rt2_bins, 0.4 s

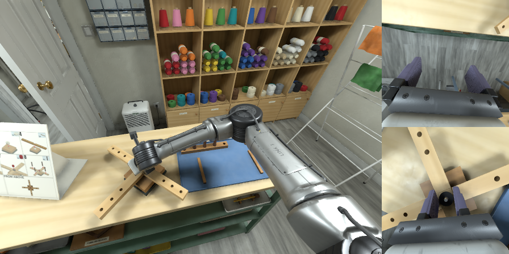R 601 -184 950, 54 -3 -84, -6 -100 0, 33. L 596 270 1106, 21 -19 -96, -64 -77 1, 94. Base. Camera 217 -61 1472, 50 -54 -67, -73 -68 0

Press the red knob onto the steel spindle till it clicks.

0 128 128 132 128 128 128 140 128 128 128 128 128 128 0 128 128 128
